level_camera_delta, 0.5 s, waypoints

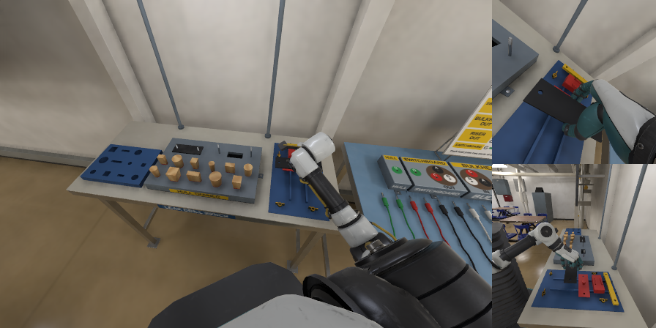R 214 576 505, 0 100 1, 16 -1 99, 52, tips 15 15 124, 23 82 126, 6 82 125, -10 42 57, -22 42 52. Base. Head -23 49. Camera 673, 0 75 66, 100 0 0

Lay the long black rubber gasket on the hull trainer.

R326487582499500500485t501521496i499488499m500490498r500500500l501499500 B500500500 E501500
